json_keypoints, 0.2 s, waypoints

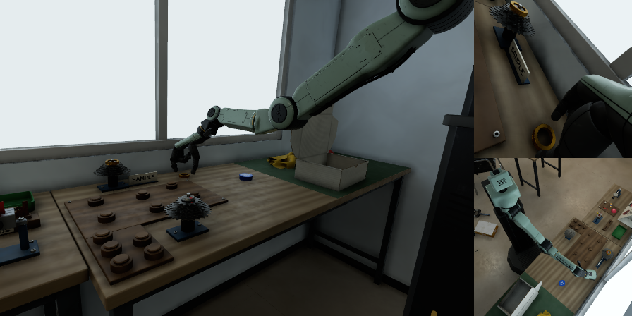R 732 380 25, 1 2 -100, 49 87 2, 35, tips 19 18 149, 19 93 150, 8 52 90, -13 49 80. Base. Camera -327 555 331, 91 -35 -23, -34 -94 6
{"arm": {"points": [731.3, 377.8, 144.9, 718.5, 356.0, 24.4, 745.8, 404.1, 25.5], "thumb": [19.1, 18.2, 148.7], "index": [19.5, 93.2, 150.2], "middle": [8.0, 52.1, 89.7], "ring": [-13.4, 48.6, 79.9]}, "base": [0.0, 0.0, 0.000]}

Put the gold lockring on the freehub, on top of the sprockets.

{"arm": {"points": [731.2, 377.8, 135.7, 718.4, 355.9, 15.2, 746.1, 404.4, 16.4], "thumb": [19.2, 17.8, 148.7], "index": [19.6, 94.1, 150.3], "ring": [-13.4, 49.0, 79.6]}}
